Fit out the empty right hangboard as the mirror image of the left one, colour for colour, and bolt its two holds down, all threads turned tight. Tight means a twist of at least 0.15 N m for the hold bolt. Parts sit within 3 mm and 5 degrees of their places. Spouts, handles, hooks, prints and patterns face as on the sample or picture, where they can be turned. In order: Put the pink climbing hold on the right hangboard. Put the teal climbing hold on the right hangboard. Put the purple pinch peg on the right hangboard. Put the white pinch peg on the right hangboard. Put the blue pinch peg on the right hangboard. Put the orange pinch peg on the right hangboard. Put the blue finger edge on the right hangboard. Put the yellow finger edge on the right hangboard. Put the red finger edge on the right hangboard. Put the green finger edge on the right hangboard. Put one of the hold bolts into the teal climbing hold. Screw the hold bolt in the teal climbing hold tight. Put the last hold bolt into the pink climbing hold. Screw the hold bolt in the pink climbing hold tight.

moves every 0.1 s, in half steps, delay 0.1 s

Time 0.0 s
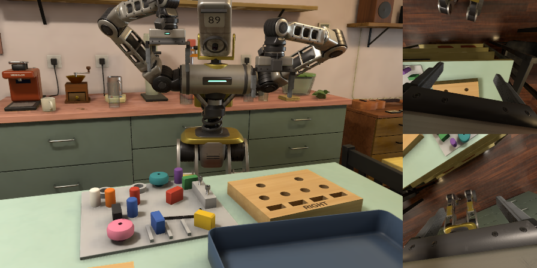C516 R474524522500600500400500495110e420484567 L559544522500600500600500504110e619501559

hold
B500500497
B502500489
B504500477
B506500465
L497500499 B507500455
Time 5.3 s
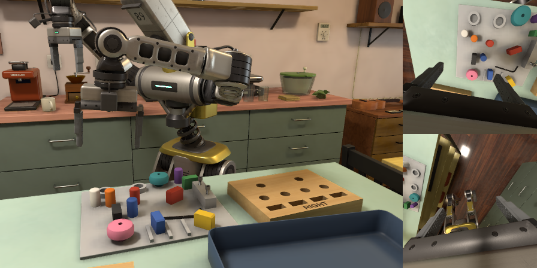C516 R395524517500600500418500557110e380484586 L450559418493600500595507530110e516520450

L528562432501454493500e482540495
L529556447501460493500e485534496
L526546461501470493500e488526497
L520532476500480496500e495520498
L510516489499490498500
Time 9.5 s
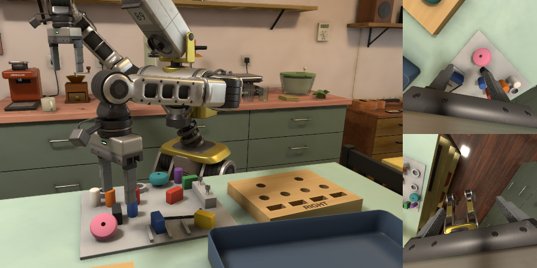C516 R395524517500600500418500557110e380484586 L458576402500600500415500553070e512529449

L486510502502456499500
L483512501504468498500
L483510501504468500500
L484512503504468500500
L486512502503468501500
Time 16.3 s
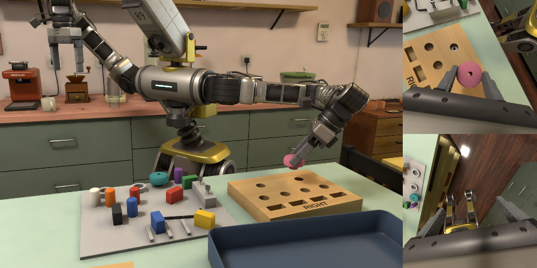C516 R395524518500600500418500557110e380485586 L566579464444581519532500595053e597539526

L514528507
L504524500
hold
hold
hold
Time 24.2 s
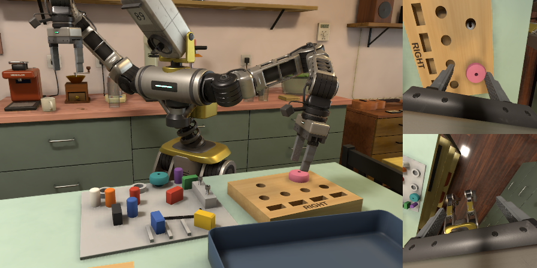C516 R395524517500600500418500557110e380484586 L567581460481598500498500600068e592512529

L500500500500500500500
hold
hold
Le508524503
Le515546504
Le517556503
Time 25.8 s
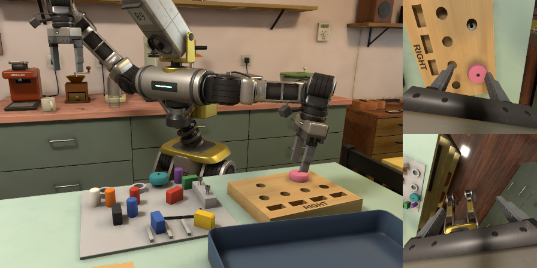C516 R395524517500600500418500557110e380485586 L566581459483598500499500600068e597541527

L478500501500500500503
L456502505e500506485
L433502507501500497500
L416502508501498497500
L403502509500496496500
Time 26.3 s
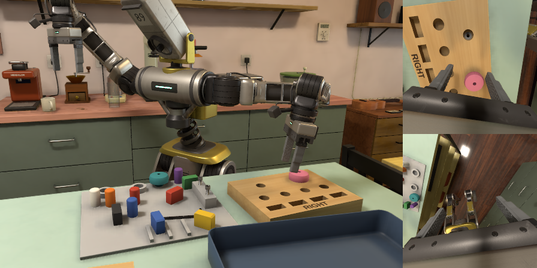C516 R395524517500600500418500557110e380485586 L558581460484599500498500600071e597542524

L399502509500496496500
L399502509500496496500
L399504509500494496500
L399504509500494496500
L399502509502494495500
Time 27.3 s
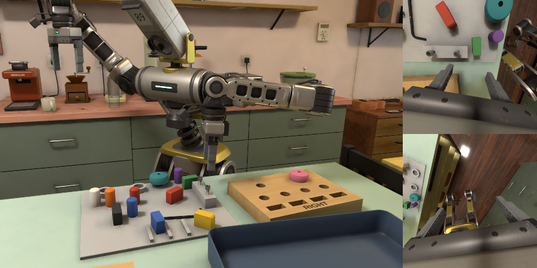C516 R395524517500600500418500557110e380484586 L503583465495600499490500600071e577538472

L399502509500496496500e384496421
L404502511500496496500
L412502510
L431502508
L453502504500500500500
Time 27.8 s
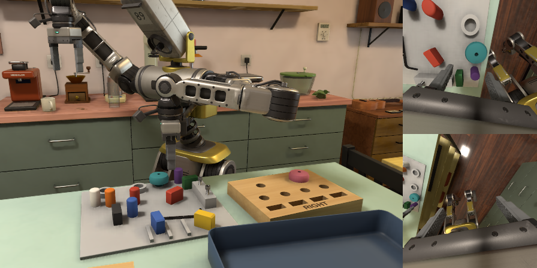C516 R395524517500600500418500557110e380484586 L477583468500600500486500599071e547537452

L477500502
L494500501
hold
hold
L500516500
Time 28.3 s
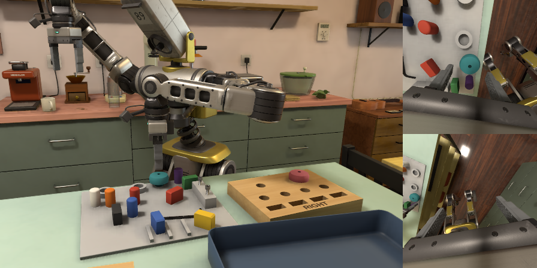C516 R395524517500600500418500557110e380484586 L471583469500600500486500599071e540537450

L503532501
L503542501
L500544500
L500538500
L500528500
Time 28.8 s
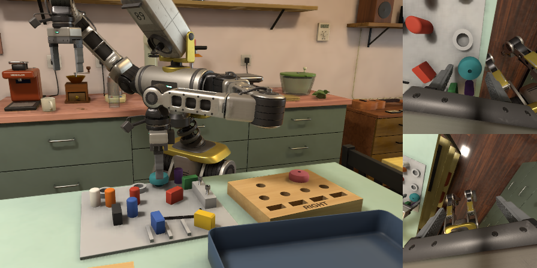C516 R395524517500600500418500557110e380484586 L471592469500600500486500599071e540541450

L500514500
hold
hold
L500500500500500500460
L500500500500500500460
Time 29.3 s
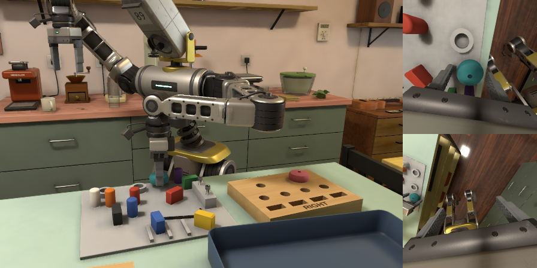C516 R395524517500600500418500557110e380484586 L471595469500600500486500599071e541542450

L500500500500500500460
L500500500500500500490
L500500500500500500490
L500500500500500500490
L500496500
L500482500
L500464500
L502446499
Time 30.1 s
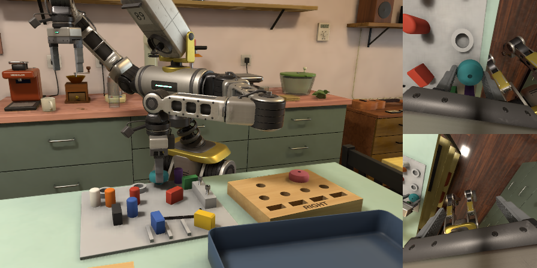C516 R395524517500600500418500557110e380484586 L471593469500600500486500599054e540542450

L505436497
L516442497e513470505
L529456496500498500500e533474509
L545472492500496500500
L560484488500494500500
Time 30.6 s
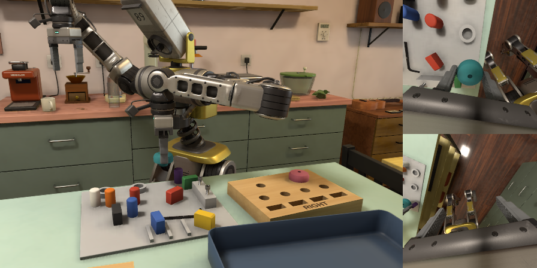C516 R395524517500600500418500557110e380485586 L477578468500600500485500599054e547535452

L578496484500492500500
L592500480500492500500
L601500480500490500500
L602500482500490500500
L601500480501490497500
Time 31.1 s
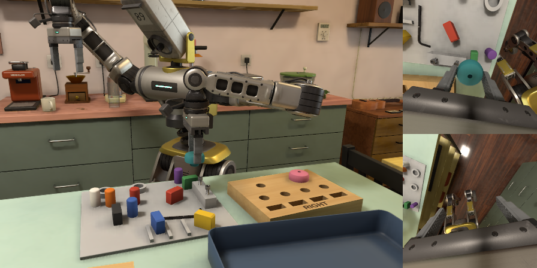C516 R395524517500600500418500557110e380485586 L499578463499600500477500597054e568536463

L601500480501490497500
L601500480500488500500
L601500480500488500500
L598500479499490498500
L590504481499492498500e533508573
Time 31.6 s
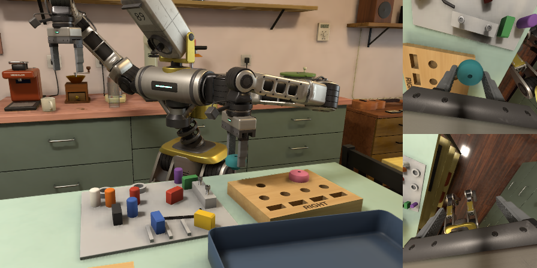C516 R395524517500600500418500557110e380485586 L526578457499600500468499595054e588538488

L571516487499494498500e521508556
Re500498500 L549526491e515506542
L526532495500498500500
L508532498
L500520500
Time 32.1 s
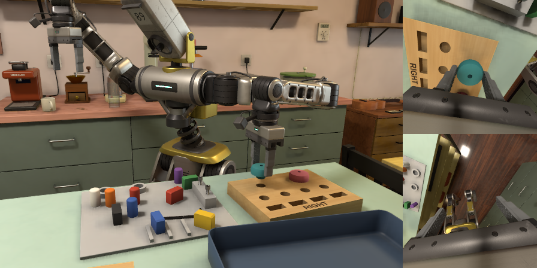C516 R395524517500600500418500557110e380485586 L541584454499600500464500593054e594539502

hold
L500500500
hold
L500500500
L499506498
L501512497
L501514497
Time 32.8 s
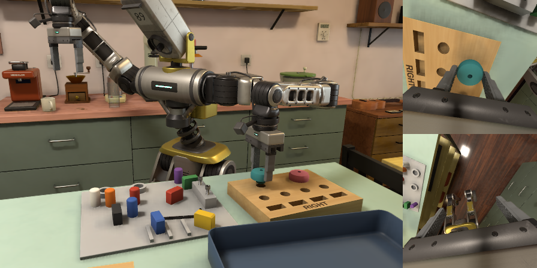C516 R395524517500600500418500557110e380485586 L540587454500600500464500593054e594539502

L500514500
L500514500
L500514500
L500514500
L500512500
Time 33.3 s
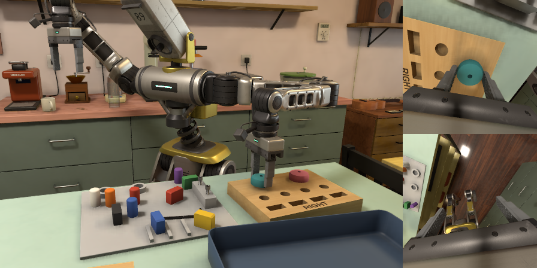C516 R395524517500600500418500557110e380485586 L541591454500600500464500593054e594538503

L500508500
hold
hold
L500502500500500500514
hold
L500502500
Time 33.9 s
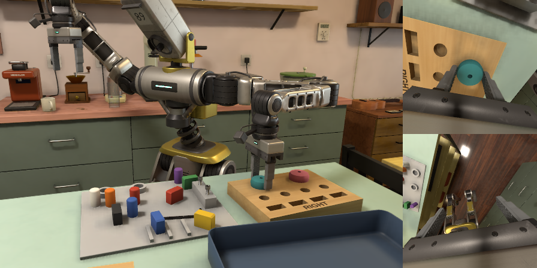C516 R395524517500600500418500557110e380485586 L541592454500600500464500593068e594538502

hold
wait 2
L500496500
L500480500
L498464501
L488460503
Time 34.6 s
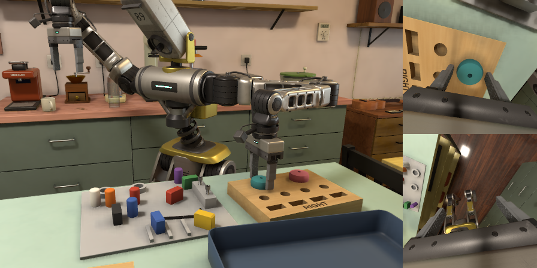C516 R395524517500600500418500557110e380485586 L541590454500600500464500593068e594538503

L475462507500502500500
L452472515500510500500
L432484525500518500500
L417496530500528500500
L409502531500536500500
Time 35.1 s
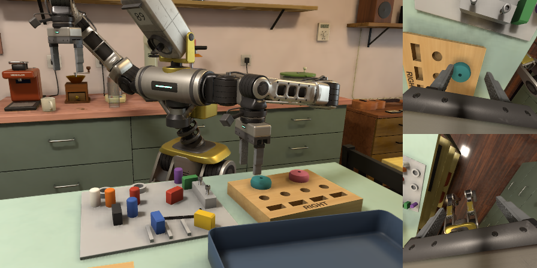C516 R395524517500600500418500557110e380485586 L531582458500600500470500596068e592538495

L406504530500538500500
L405504533500538500500
L405504533501538502500
Re500498500 L407504532501536502500e419494414
L409504531500534500500e408490419
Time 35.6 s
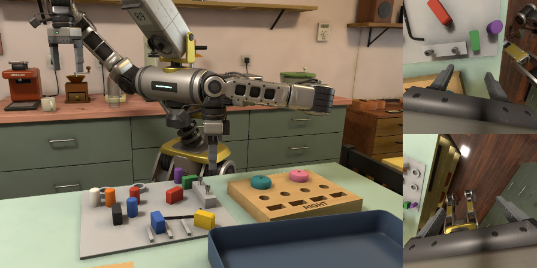C516 R395524517500600500418500557110e380485586 L506583466500600500505500600068e577538472

L412502529500532500500
L429504524501522502500
L452502515501510502500
L476500509
L493500503
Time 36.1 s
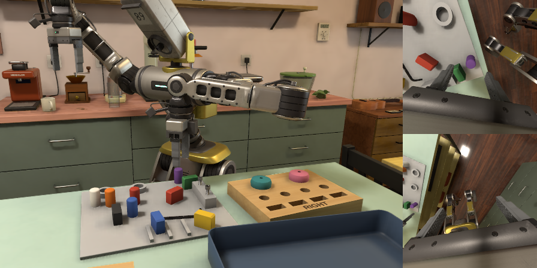C516 R395524517500600500418500557110e380485586 L485583473500600500528500596068e555536455

hold
hold
hold
L500506500500500500471
L500512500
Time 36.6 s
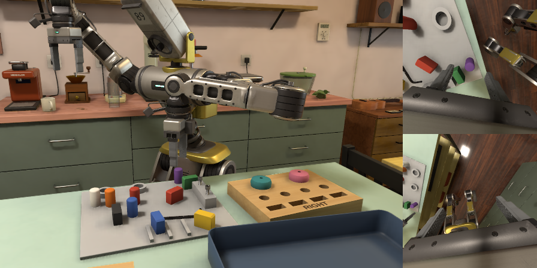C516 R395524517500600500418500557110e380485586 L484583474500600500528500596068e554536455

L500516500
L500518500
L500526500
L500532500
L500532500
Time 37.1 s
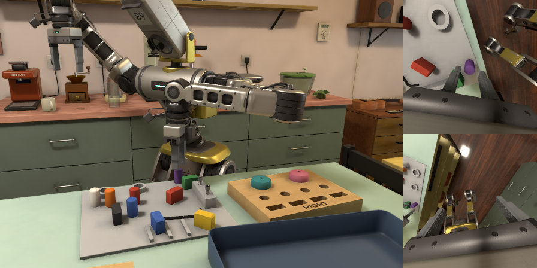C516 R395524517500600500418500557110e380485586 L484588474500600500528500596039e554539455

L500526500
L500514500
hold
hold
L499500498500500500461
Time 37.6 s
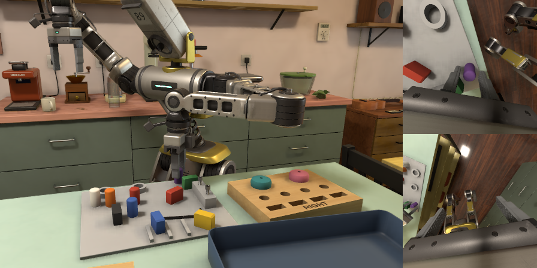C516 R395524517500600500418500557110e380485586 L484594474500600500528500596039e554541455

hold
L500500500
hold
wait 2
L500496500
L500480500
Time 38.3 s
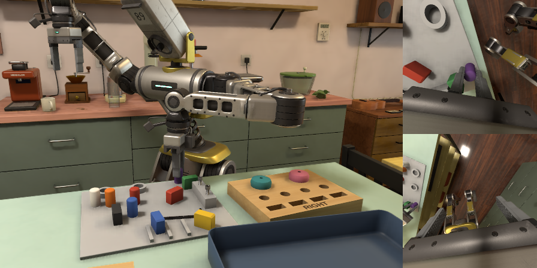C516 R395524517500600500418500557110e380485586 L484594474500600500528500596023e554541455

L500460500
L502444499
L507436497
L518444492
L534460487500498500500
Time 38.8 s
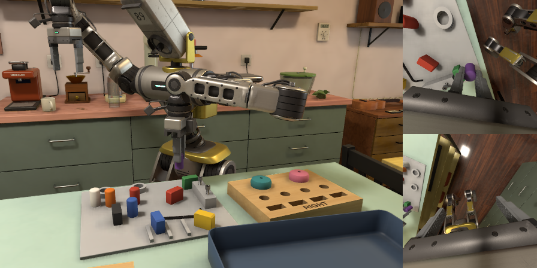C516 R395524517500600500418500557110e380485586 L485581473500600500528500596023e554537455

L552476478500494500500
L566488472500490500500
L584496468500484500500
L598500464499480498500
L601500462499478498500
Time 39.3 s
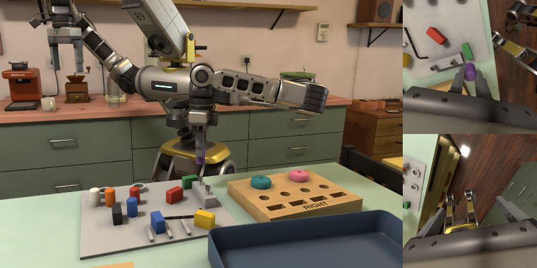C516 R395524517500600500418500557110e380485586 L503576466499600500519500598023e571536466

L602500464499476498500
L604500468500476500500e560510591
L607500470500476500500e550512589
L607500475499478498500e536514587
L606500477499478498500e527502578
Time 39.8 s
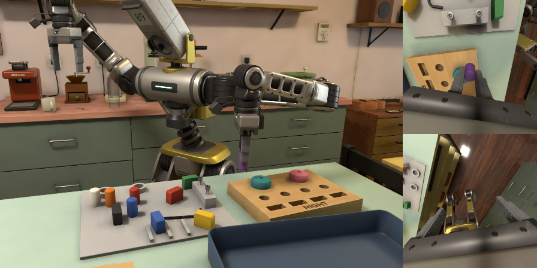C516 R395524517500600500418500557110e380485586 L532576457499600500497500600023e590539492

Re499496503 L604502483502478499500e523482578
L604502487502478499500e516470574
L605500494499478498500e511468572
L607498497497478499500e506474566
L607498499499478498500
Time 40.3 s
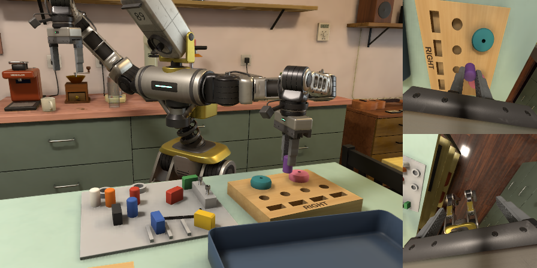C516 R395524517500600500418500557110e380485586 L560576453500600500476499597023e596534513

L601504500499482498500
L581514498500488500500
L559524499500494500500
L530532499
L511534499499498498500
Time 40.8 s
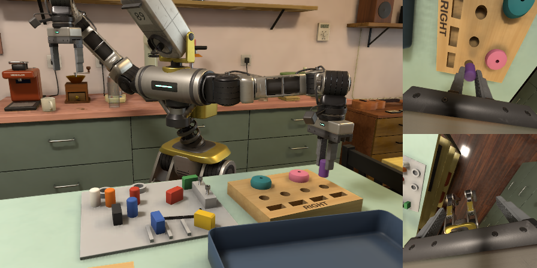C516 R395524517500600500418500557110e380484586 L582580453499600500464500593023e597532523

L502522499
hold
L498500501
hold
hold
L498508501
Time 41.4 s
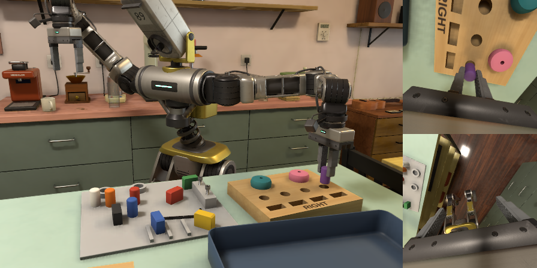C516 R395524517500600500418500557110e380484586 L583584453500600500464500593023e597532524

L498514501e501510502
L498514501
L500512500
L500514500
L500518500
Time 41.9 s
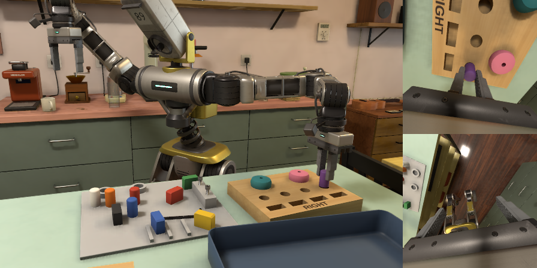C516 R395524517500600500418500557110e380485586 L582587453500600500464500593023e597534524

L498524501
L498530501
L498528501
L500524500
L500524500
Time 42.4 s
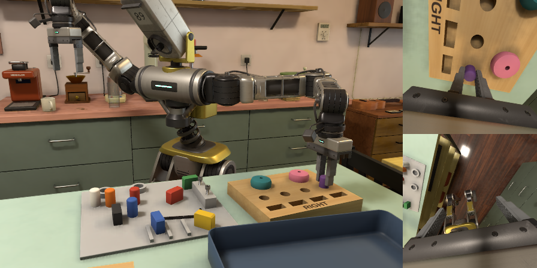C516 R395524518500600500418500557110e380484586 L583590453500600499464501593023e597534524

hold
L500518500
L498510501
L498504501
L498500501
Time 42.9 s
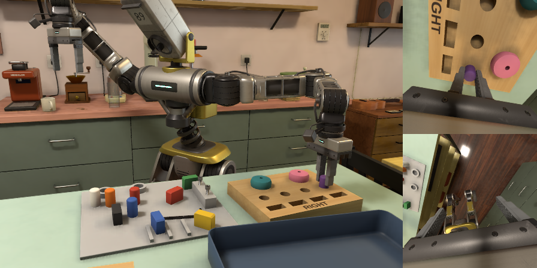C516 R395524518500600500418500557110e380485586 L583590453500600499464501593023e597534524

hold
hold
L498500501501500502514
hold
L500498500
hold
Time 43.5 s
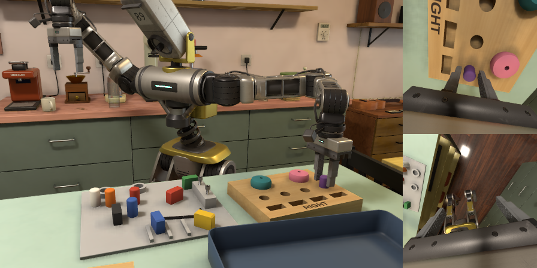C516 R395524517500600500418500557110e380484586 L582590453499600500464500593037e597533524

hold
hold
L500498500
L500482500
L497464499e500502496
L487460500
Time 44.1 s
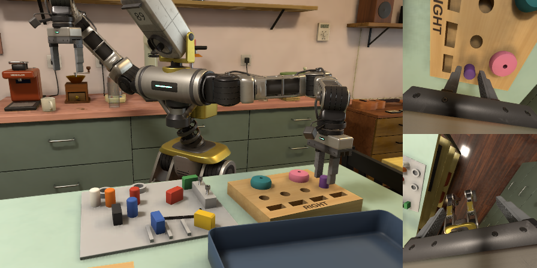C516 R395524517500600500418500557110e380484586 L582586453499600500464500593037e597533524

L470466496
L444476493
L421486490
L403496490
L394500489e494504439
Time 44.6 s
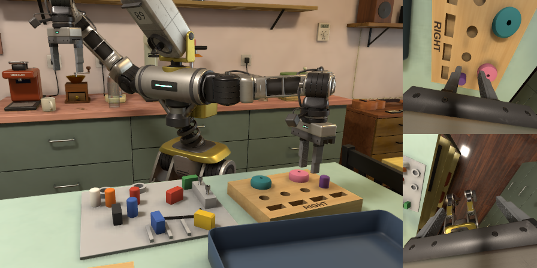C516 R395524517500600500418500557110e380484586 L565580451500600500464500593037e597532516

L391502488e492512429
L391502488
L391502488500500500500
L389504489
L389502489
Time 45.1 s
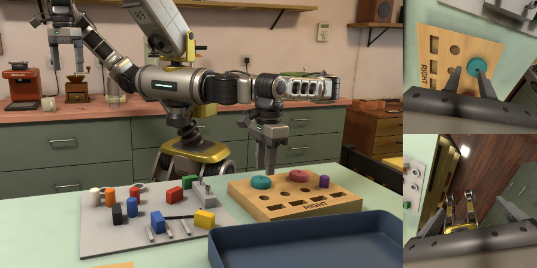C516 R395524517500600500418500557110e380484586 L535581448500600500464500593037e591534493

L391502488
L391502488
L391502488
L391502488
L391502488
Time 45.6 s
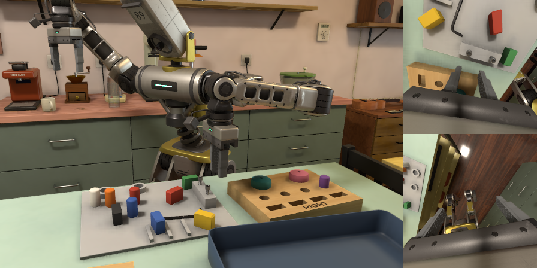C516 R395524517500600500418500557110e380484586 L505581446500600500464500593037e573539468

L389502489
L389502489
L391502488
L392502490
L392502490e396498466
